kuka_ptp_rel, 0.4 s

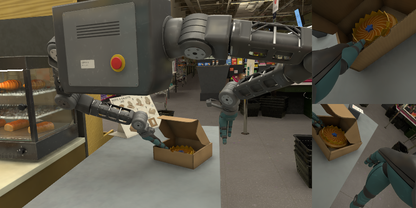R joints 57 80 -95 134 27 -47 63, 380 -255 1006, -6 1 -100, 97 26 -6, 96, tips 15 -13 123, 21 106 124, 4 107 126, -12 106 122. L joints 38 39 -83 99 18 -56 64, 439 112 848, -14 4 -99, -96 23 14, 29, tips 56 -104 74, 27 -143 97, 5 -153 102, -18 -146 97. Torso joints 527. Base. Camera -685 -467 1344, 88 44 -17, 44 -90 -4

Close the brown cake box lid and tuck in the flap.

R: PTP_REL {A1 0.03, A2 0.00, A3 0.02, A4 -0.03, A5 0.06, A6 0.01, A7 -0.05}
L: PTP_REL {A1 -5.12, A2 -1.25, A3 1.89, A4 4.08, A5 -6.99, A6 -9.47, A7 12.01}
L: GRIP(28.4)
L: SET_middle({middle_x -1.0, middle_y -0.2, middle_z -0.4})
L: SET_ring({ring_x -1.0, ring_y 0.8, ring_z 1.7})
